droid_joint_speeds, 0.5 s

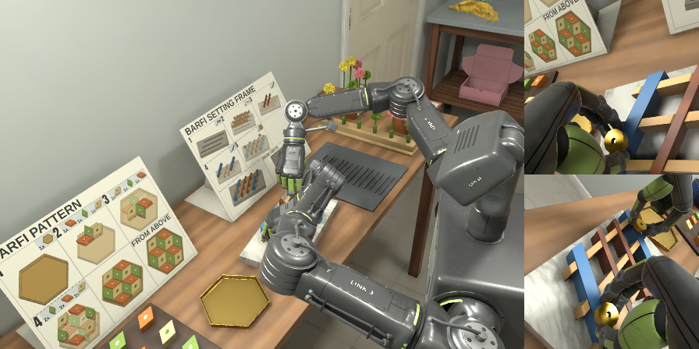R joints -58 124 51 82 145 -76 -84, 462 -302 68, -1 -1 -100, -9 100 -1, 19, tips 14 30 124, 25 64 126, 7 63 125, -10 41 63, -21 39 56. L joints 106 -4 -96 92 71 -97 111, 445 -100 68, 0 2 -100, -96 -28 0, 19, tips 16 -29 124, 24 -64 125, 6 -63 125, -10 -40 62, -21 -39 57. Torso joints 274. Base. Camera 158 746 932, 29 -75 -59, -95 -32 -7

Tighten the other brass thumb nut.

[0.84, -0.23, -0.78, 0.83, -0.92, 1.08, 2.21, 0.96, 0.000, 0.000, 0.000, -0.001, -0.003, -0.001, 0.000, -0.002, -0.001, 0.000, 0.001, -0.008, -0.001, 0.000, -0.004, -0.17, 0.55, 0.13, 0.31, -0.03, 0.99, -1.72, 0.95, 0.000, 0.000, 0.000, 0.000, 0.000, 0.000, 0.000, 0.000, 0.000, 0.000, -0.001, -0.008, -0.001, -0.001, -0.005, 0.000, 0.000, 0.000, 0.000]
